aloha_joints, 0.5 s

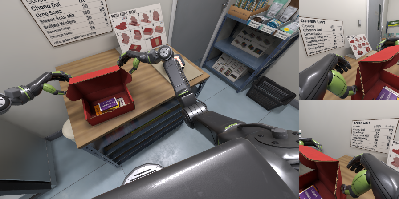R joints 38 11 -8 81 70 -69 -12, 593 -63 1027, -1 71 -70, 81 42 41, 48, tips 15 15 124, 21 78 125, 4 78 125, -13 79 122, -28 81 109. L joints 34 49 -29 93 96 -41 -3, 565 194 1026, 13 -69 -71, -88 24 -40, 48, tips 14 -15 124, 21 -78 125, 4 -78 125, -12 -78 121, -28 -81 109. Torso joints 471. Base. Head -20 54. Camera 93 -23 1430, 55 -20 -81, -34 -94 0
[0.599, 0.855, -0.502, 1.626, 1.679, -0.714, -0.053, 0.50, 0.014, -0.015, 0.124, 0.021, -0.078, 0.125, 0.004, -0.078, 0.125, -0.012, -0.078, 0.121, -0.028, -0.081, 0.109, 0.666, 0.197, -0.134, 1.412, 1.222, -1.204, -0.209, 0.50, 0.015, 0.015, 0.124, 0.021, 0.078, 0.125, 0.004, 0.078, 0.125, -0.013, 0.079, 0.122, -0.028, 0.081, 0.109, 0.471, 0.000, 0.000, 0.000, -0.343, 0.942]

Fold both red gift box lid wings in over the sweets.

[0.501, 0.865, -0.524, 1.787, 1.542, -0.550, 0.009, 0.50, 0.016, -0.016, 0.124, 0.021, -0.078, 0.125, 0.004, -0.078, 0.125, -0.012, -0.079, 0.121, -0.028, -0.080, 0.109, 0.551, 0.233, -0.231, 1.579, 1.241, -1.045, -0.206, 0.50, 0.015, 0.015, 0.124, 0.021, 0.078, 0.125, 0.004, 0.078, 0.125, -0.013, 0.079, 0.122, -0.028, 0.081, 0.109, 0.471, 0.000, 0.000, 0.000, -0.342, 0.942]
